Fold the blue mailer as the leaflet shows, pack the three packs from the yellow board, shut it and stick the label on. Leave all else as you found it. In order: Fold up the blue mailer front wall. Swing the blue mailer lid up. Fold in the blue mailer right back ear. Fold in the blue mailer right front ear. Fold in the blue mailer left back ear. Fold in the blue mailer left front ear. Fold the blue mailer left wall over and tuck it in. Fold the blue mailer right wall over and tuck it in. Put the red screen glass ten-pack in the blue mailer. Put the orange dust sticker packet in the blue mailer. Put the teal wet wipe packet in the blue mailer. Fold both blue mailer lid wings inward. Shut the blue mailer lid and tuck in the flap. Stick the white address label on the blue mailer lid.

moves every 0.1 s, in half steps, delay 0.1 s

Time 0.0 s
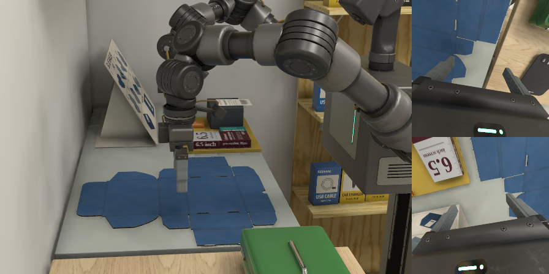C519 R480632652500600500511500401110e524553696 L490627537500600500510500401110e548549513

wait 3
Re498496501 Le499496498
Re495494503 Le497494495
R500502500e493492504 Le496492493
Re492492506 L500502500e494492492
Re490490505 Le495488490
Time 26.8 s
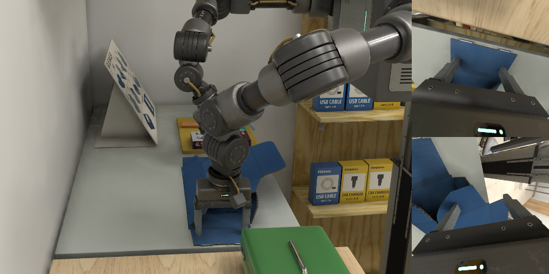C519 R525637622562579495579439508098e507548674 L512659538498599517400500491090e545554488

hold
hold
R492480498493502514500
R486454497485506529500
R478432497478510537500
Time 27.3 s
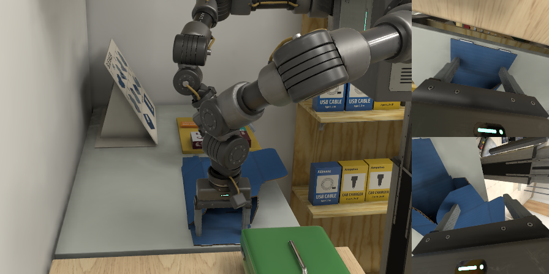C519 R525635622558581494581443508099e507545680 L512659538498598517400500491090e545554487

R474432497478510537500
R460438494478508537500
R442446491478506537500e513450559
R417456490476506537500e512464555
R399468490476506535500e512476546
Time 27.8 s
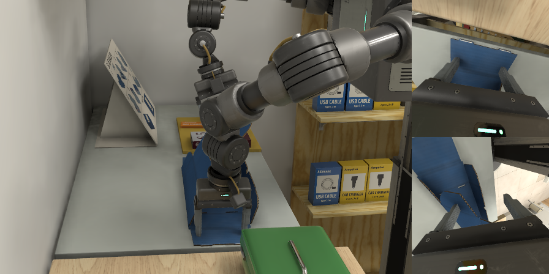C519 R516620621529592475596473510099e509533697 L512659538498599517400500491090e545554488

R381482487475504533500
R373496490475502529500
R374506506477502521500
R383510527481502515460
R405514560482502507460
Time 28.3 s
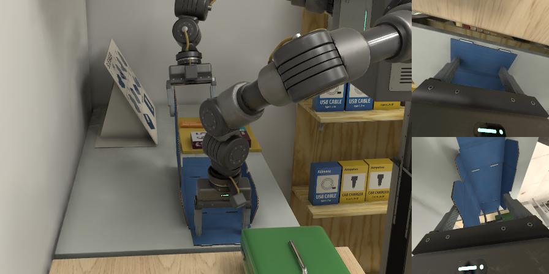C519 R490617621507590457599497510099e511536705 L512659538498599517400500491090e545554488

R424522582484500503460
R437552579480500499460e517544557
R446582552478500497460
R453608522476500497460
R460612498478502497462
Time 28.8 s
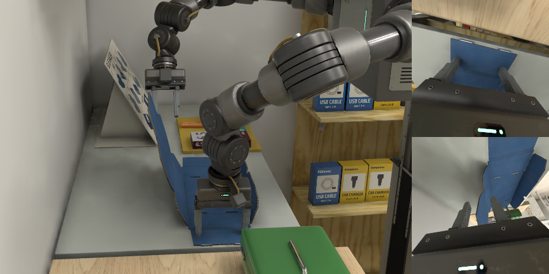C519 R474628636506582443599500510030e513549715 L512659538498599517400500491090e545554488

R475606469484502499500
R490596444488502499500
R499586424492500500500
R503578422
R501552444498500500500
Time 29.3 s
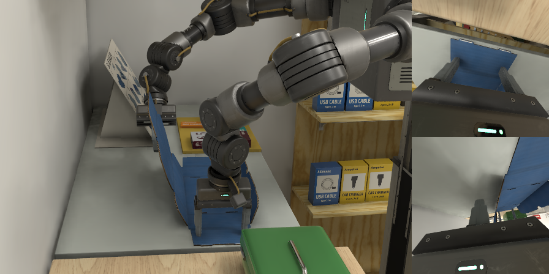C519 R470650627507575434599500510000e512568703 L512659538498599517400500491090e545554488

R501524472
hold
hold
hold
hold
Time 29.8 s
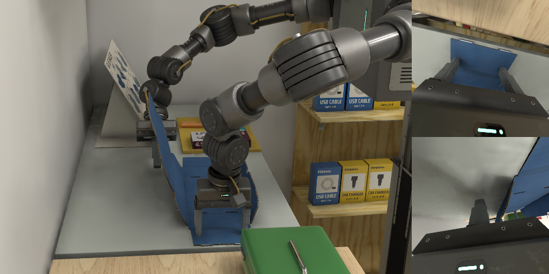C519 R471655621507574433600500510000e512570700 L512659538498599517400500491090e545554488

hold
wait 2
R531500513500504504500
R565500527498510508500e526494597
R582502538499518516500e542504622
R576502533497524524500e547512610
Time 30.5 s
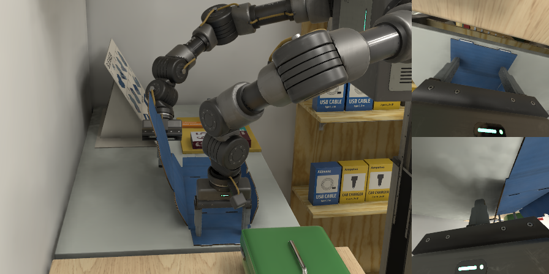C519 R478655624501574433600504506000e516570713 L512659538498598517400500491090e545554487

R565502519501526530500e546522586
R560502503505526532500e534524555
R551498488513524531500
R549500478521522529500
R545498466529518525500
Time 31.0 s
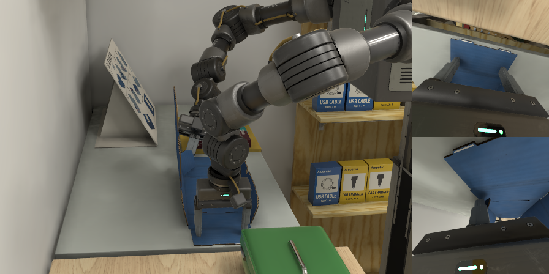C519 R493654627470574440595528487000e522575724 L512659538498599517400500491090e545554488

R538496456535512520500
R528492447539506514500
R515494441542502508500
R499498436544500506500
R483504433544500504500e467456301
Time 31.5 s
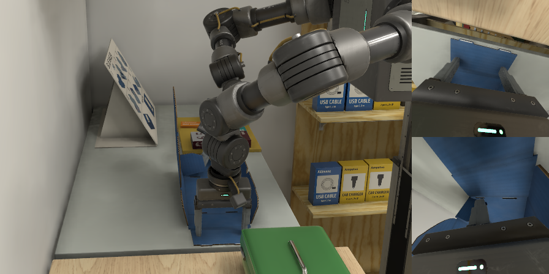C519 R501653617456583464589544491000e511571695 L512659538498599517400500491090e545554488

R457510432538500504500
R445512440526502501500
R479506485506502500500
R526494537486500497500
R543492572472500495500
